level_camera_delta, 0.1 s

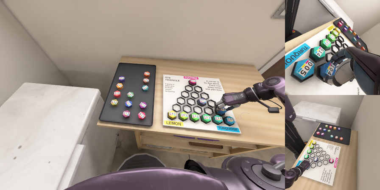R 406 492 256, 0 100 0, -99 0 10, 31, tips 13 17 104, 20 61 105, 5 61 105, -9 35 47, -18 35 43. Base. Camera 1386, 0 82 58, 100 0 0

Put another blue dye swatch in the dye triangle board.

R500507500500500500485t501514497i499493498m500494498r500500500l501499501 B500500500
